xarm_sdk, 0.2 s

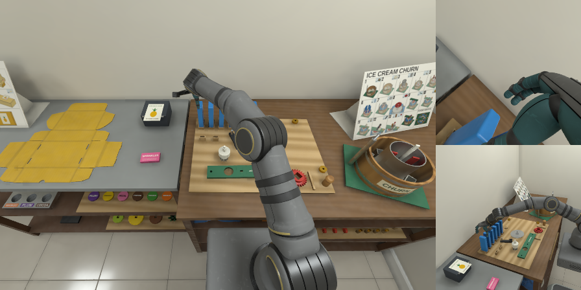R 673 240 1013, 13 0 -99, 99 0 13, 65, tips 13 1 105, 20 78 105, 5 78 105. Base. Head 0 52. Camera 15 159 1542, 61 0 -79, 0 -100 0
arm.set_servo_cartesian([673.3, 239.7, 1013.3, 172.3, 0.0, 89.9])
arm.set_gripper_position(682)
arm.move_thumb(12.6, 0.7, 104.9)
arm.move_index(20.2, 77.9, 105.4)
arm.move_middle(5.0, 77.9, 105.1)
base.move(0.0, 0.0, 0.0)
head.move(0.0, 52.1)

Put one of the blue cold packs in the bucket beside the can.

arm.set_servo_cartesian([673.1, 239.5, 1013.5, 172.3, 0.0, 89.9])
arm.set_gripper_position(686)
arm.move_thumb(12.7, 0.4, 104.8)
arm.move_index(19.7, 78.4, 105.1)
arm.move_middle(4.9, 78.1, 105.1)
base.move(0.1, 0.1, 0.0)
head.move(-0.2, 52.0)
